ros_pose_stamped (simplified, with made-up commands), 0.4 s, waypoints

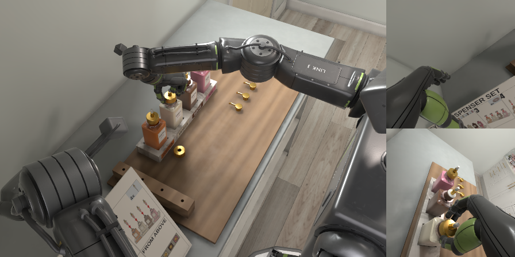R 596 -143 157, 0 0 -100, -29 -96 0, 36, tips 16 21 124, 24 72 125, 6 73 125, -10 43 56, -22 41 51. L 467 355 411, 0 0 -100, -100 0 0, 96, tips 15 12 123, 21 -106 124, 4 -106 125, -13 -107 122, -28 -104 102. Base. Camera 158 455 920, 32 -54 -78, -86 -51 -1
right_pose: {position: {x: 0.5957, y: -0.1430, z: 0.1567}, orientation: {x: -0.989, y: 0.145, z: 0.000, w: 0.002}}
right_gripper: {position: 0.0362}
right_thumb: {thumb_x: 0.0157, thumb_y: 0.0215, thumb_z: 0.1242}
right_index: {index_x: 0.0241, index_y: 0.0723, index_z: 0.1251}
right_middle: {middle_x: 0.0063, middle_y: 0.0731, middle_z: 0.1248}
right_ring: {ring_x: -0.0100, ring_y: 0.0426, ring_z: 0.0560}
right_little: {little_x: -0.0218, little_y: 0.0413, little_z: 0.0509}
left_pose: {position: {x: 0.4674, y: 0.3548, z: 0.4108}, orientation: {x: 0.708, y: -0.707, z: 0.000, w: 0.001}}
left_gripper: {position: 0.0960}
left_thumb: {thumb_x: 0.0150, thumb_y: 0.0120, thumb_z: 0.1231}
left_index: {index_x: 0.0211, index_y: -0.1057, index_z: 0.1242}
left_middle: {middle_x: 0.0040, middle_y: -0.1062, middle_z: 0.1253}
left_ring: {ring_x: -0.0126, ring_y: -0.1069, ring_z: 0.1215}
left_little: {little_x: -0.0282, little_y: -0.1044, little_z: 0.1022}
base: {forward: 0.0000, left: 0.0000, turn_left: 0.000}

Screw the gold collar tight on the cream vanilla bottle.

right_pose: {position: {x: 0.5947, y: -0.1411, z: 0.1572}, orientation: {x: -0.990, y: 0.144, z: 0.001, w: 0.003}}
right_gripper: {position: 0.0461}
right_thumb: {thumb_x: 0.0149, thumb_y: 0.0160, thumb_z: 0.1242}
right_index: {index_x: 0.0241, index_y: 0.0774, index_z: 0.1251}
right_middle: {middle_x: 0.0063, middle_y: 0.0778, middle_z: 0.1248}
right_ring: {ring_x: -0.0099, ring_y: 0.0410, ring_z: 0.0628}
right_little: {little_x: -0.0215, little_y: 0.0396, little_z: 0.0570}
left_pose: {position: {x: 0.4669, y: 0.3555, z: 0.4110}, orientation: {x: 0.708, y: -0.707, z: 0.001, w: 0.002}}
left_thumb: {thumb_x: 0.0150, thumb_y: 0.0119, thumb_z: 0.1231}
base: {forward: 0.0000, left: 0.0001, turn_left: 0.000}
